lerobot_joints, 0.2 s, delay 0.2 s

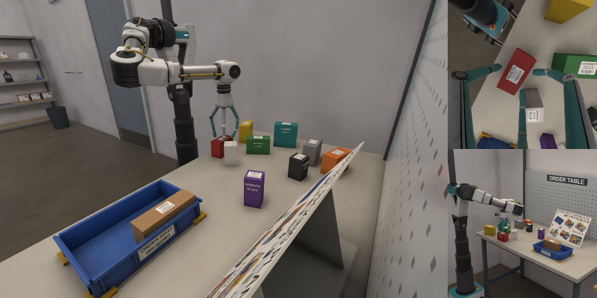R joints 64 41 -81 108 -111 88 -119, 415 -93 89, -1 0 -100, 100 9 -1, 72, tips 0 -60 199, 29 17 200, -29 17 199. Torso joints 491. Base. Camera 1010 -776 432, -61 68 -41, 76 65 -4
{"j1.pos": 63.7, "j2.pos": 40.6, "j3.pos": -81.2, "j4.pos": 107.8, "j5.pos": -111.4, "j6.pos": 88.0, "j7.pos": -119.3, "grip.pos": 41, "thumb_x.pos": 0.0, "thumb_y.pos": -60.5, "thumb_z.pos": 199.4, "index_x.pos": 28.9, "index_y.pos": 16.5, "index_z.pos": 199.7, "middle_x.pos": -28.8, "middle_y.pos": 16.7, "middle_z.pos": 199.3, "t1.pos": 491.3, "forward.pos": 0.0, "left.pos": 0.0, "turn_left.pos": 0.0}

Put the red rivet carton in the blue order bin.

{"j1.pos": 62.7, "j2.pos": 40.4, "j3.pos": -81.9, "j4.pos": 106.9, "j5.pos": -112.7, "j6.pos": 86.7, "j7.pos": -119.4, "grip.pos": 41, "thumb_x.pos": 0.0, "thumb_y.pos": -60.9, "thumb_z.pos": 199.4, "index_x.pos": 29.6, "index_y.pos": 17.1, "index_z.pos": 199.6, "middle_x.pos": -28.6, "middle_y.pos": 16.5, "middle_z.pos": 199.3, "t1.pos": 491.3, "forward.pos": 0.0, "left.pos": 0.0, "turn_left.pos": 0.0}
